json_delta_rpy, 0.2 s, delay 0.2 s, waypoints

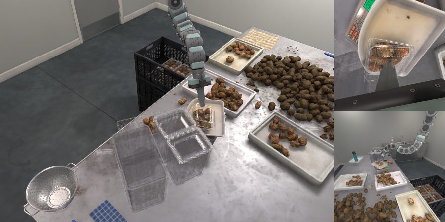R 705 24 197, 51 4 -86, -11 99 -2, 0. Base. Camera 1632 -418 1146, -68 18 -71, 24 97 2

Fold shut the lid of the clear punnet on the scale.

{"arm": {"position": {"x": -1.3, "y": -6.5, "z": -21.4}, "rotation": {"roll": 0.9, "pitch": 2.0, "yaw": 0.4}}, "base": {"forward": 0.4, "left": 0.1, "turn_left": 0.0}}
